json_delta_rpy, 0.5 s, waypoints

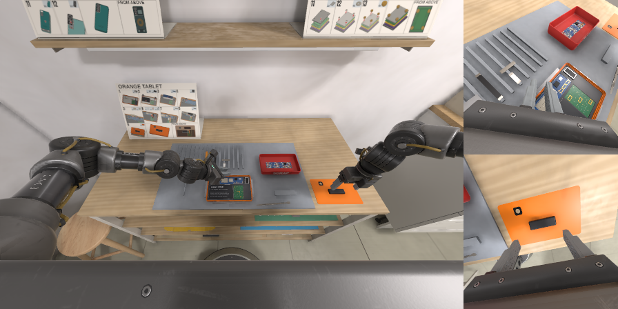R 414 -471 80, 0 0 -100, 1 -100 0, 86. L 508 25 46, 40 -62 -68, -84 -54 0, 17. Base. Head 0 52. Camera 125 0 669, 62 0 -79, 0 -100 0

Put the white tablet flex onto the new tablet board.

{"right": {"position": {"x": 0.9, "y": 0.4, "z": -0.2}, "rotation": {"roll": 0.0, "pitch": -0.3, "yaw": -0.1}}, "left": {"position": {"x": 27.8, "y": 12.0, "z": 13.0}, "rotation": {"roll": 14.9, "pitch": 9.3, "yaw": 42.2}}}
